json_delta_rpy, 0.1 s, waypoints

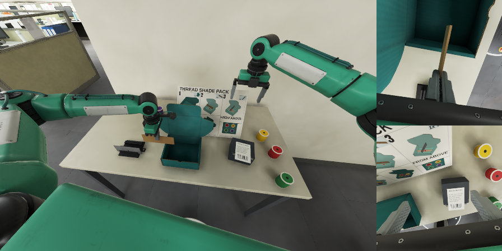R 685 -118 313, 0 0 -100, 0 -100 0, 110. L 483 269 146, 0 0 -100, -99 -13 0, 2. Base. Head 14 46. Camera 134 21 650, 67 17 -72, 24 -97 0

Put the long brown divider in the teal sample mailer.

{"right": {"position": {"x": 0.1, "y": 0.1, "z": -0.3}, "rotation": {"roll": 0.1, "pitch": -0.1, "yaw": 0.0}}, "left": {"position": {"x": 1.0, "y": -69.6, "z": -0.7}, "rotation": {"roll": -0.4, "pitch": 0.3, "yaw": -0.6}, "grip": 0.00}, "base": {"forward": -0.1, "left": 0.1, "turn_left": 0.0}, "head": {"pan": 0.2, "tilt": 0.0}}
